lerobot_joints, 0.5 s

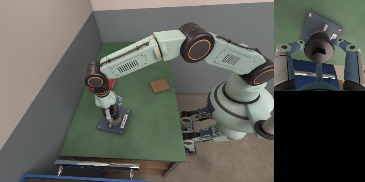R joints -21 47 51 -3 72 -148, 599 234 108, 1 1 -100, -98 18 0, 71, tips 0 -43 146, 37 22 146, -39 22 146. Torso joints 227. Base. Camera 371 524 671, 17 -60 -78, -98 -19 -6
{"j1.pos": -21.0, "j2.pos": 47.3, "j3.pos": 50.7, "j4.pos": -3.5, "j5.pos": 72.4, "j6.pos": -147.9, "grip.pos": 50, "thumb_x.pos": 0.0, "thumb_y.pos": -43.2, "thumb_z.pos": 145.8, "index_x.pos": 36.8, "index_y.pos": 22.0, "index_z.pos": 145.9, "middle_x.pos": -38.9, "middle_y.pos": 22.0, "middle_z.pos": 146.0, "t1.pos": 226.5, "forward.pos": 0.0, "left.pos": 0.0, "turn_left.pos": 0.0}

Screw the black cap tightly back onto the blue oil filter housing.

{"j1.pos": -21.0, "j2.pos": 47.4, "j3.pos": 51.2, "j4.pos": -3.4, "j5.pos": 72.3, "j6.pos": -89.0, "grip.pos": 40, "thumb_x.pos": 0.0, "thumb_y.pos": -18.6, "thumb_z.pos": 139.0, "index_x.pos": 8.7, "index_y.pos": 4.1, "index_z.pos": 135.9, "middle_x.pos": -8.3, "middle_y.pos": 2.4, "middle_z.pos": 134.1, "t1.pos": 226.4, "forward.pos": 0.0, "left.pos": -0.1, "turn_left.pos": 0.0}
